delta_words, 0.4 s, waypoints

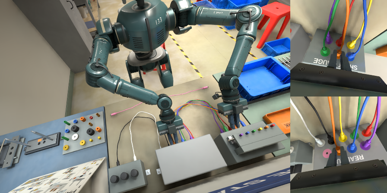R 47 639 156, 17 74 -66, 97 0 25, 12. L 334 639 228, 17 72 -67, 97 -1 24, 12. Base. Camera 1538, -12 82 55, 99 14 0

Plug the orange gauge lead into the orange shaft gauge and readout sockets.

R right 1 down 4 near 5 tipaway 0 open 15 L right 1 down 4 near 5 tipaway 0 open 10
